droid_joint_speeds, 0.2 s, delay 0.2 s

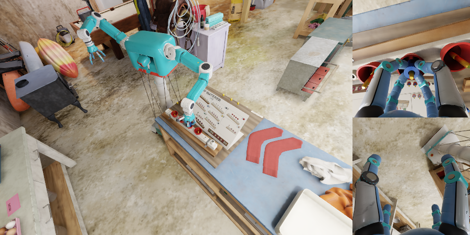R joints -5 127 23 118 131 -84 -54, 310 -374 1236, 1 1 -100, 1 100 1, 126, tips 0 -73 123, 72 0 123, 0 72 123, -72 0 123. L joints 20 82 -29 84 -96 79 -70, 390 595 948, 1 0 -100, 29 -96 1, 21, tips 0 18 123, 17 0 123, 0 -17 123, -18 0 123. Torso joints 540. Base. Camera 923 964 1849, -46 -42 -78, -53 83 -14

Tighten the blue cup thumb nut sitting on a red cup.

[0.00, 0.00, 0.00, 0.00, 0.00, 0.00, 0.00, 0.00, 0.000, 0.000, 0.000, 0.000, 0.000, 0.000, 0.000, 0.000, 0.000, 0.000, 0.000, 0.000, 0.01, 0.01, -0.02, 0.00, 0.01, 0.00, -0.34, 0.96, 0.000, 0.000, 0.000, 0.000, 0.000, 0.000, 0.000, 0.000, 0.000, 0.000, 0.000, 0.000, 0.000, 0.000, 0.000, 0.00]
